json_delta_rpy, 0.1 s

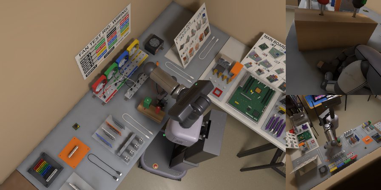R 176 -224 800, -35 49 -80, 82 58 0, 6, tips 15 26 91, 15 53 92, 5 37 62, -8 34 56. Base. Camera 221 376 2443, 7 -36 -93, -95 -30 5

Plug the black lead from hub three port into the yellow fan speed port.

{"arm": {"thumb": {"thumb_x": -0.2, "thumb_y": -3.2, "thumb_z": -0.9}, "index": {"index_x": 0.2, "index_y": 3.1, "index_z": -0.9}}}
